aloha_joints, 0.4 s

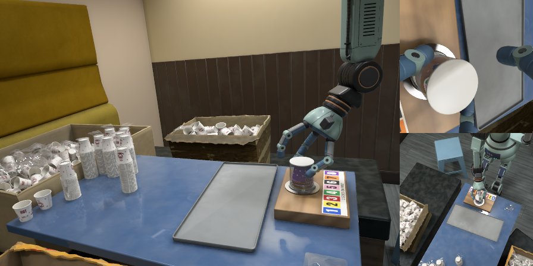R joints -3 44 128 -32 -39 58, 451 109 105, 50 36 -78, 83 -45 32, 75, tips 0 -46 147, 38 22 146, -40 24 147. Torso joints 259. Camera 284 823 419, 50 -81 -29, -86 -49 -10
[-0.047, 0.766, 2.235, -0.566, -0.676, 1.004, 0.53, 0.000, -0.046, 0.147, 0.038, 0.022, 0.146, -0.040, 0.024, 0.147, 0.259]

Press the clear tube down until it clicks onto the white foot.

[-0.099, 0.704, 2.241, -0.459, -0.555, 0.914, 0.55, 0.000, -0.047, 0.147, 0.040, 0.023, 0.146, -0.041, 0.024, 0.147, 0.259]
